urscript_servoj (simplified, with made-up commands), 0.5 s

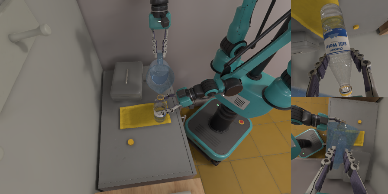R joints 22 8 81 16 85 109, 518 -299 397, 18 22 -96, 75 -66 -1, 22. L joints -32 31 147 5 27 -5, 609 -200 160, 73 -51 -45, 57 82 -1, 62. Torso joints 119. Camera 921 115 868, -34 -47 -81, -76 65 -6
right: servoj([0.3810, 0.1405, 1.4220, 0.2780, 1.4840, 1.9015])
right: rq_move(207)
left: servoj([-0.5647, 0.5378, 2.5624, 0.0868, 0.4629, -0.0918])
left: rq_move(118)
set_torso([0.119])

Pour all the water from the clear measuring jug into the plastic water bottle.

right: servoj([0.3815, 0.1399, 1.4205, 0.2787, 1.4838, 1.9010])
right: rq_move(254)
left: servoj([-0.5648, 0.5369, 2.5623, 0.0866, 0.4626, -0.0916])
left: rq_move(121)
